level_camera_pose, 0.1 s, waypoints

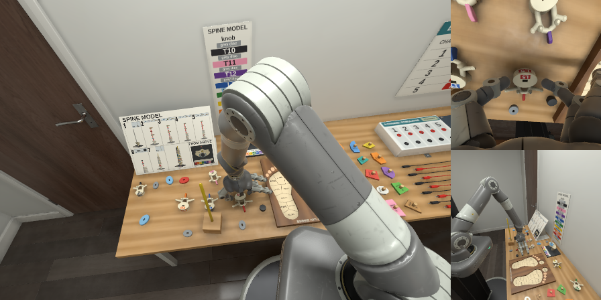R -1 823 413, 7 100 1, 97 -7 25, 60, tips 0 -43 167, 30 124 157, 0 41 169, -30 124 157. Base. Camera 858, -6 77 63, 100 8 0
R500706353507600501597493525060t500500500i500500500m500500500r500500500 B500500500

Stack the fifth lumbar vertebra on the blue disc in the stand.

R500710353507600502596493525061i500499501r500499501
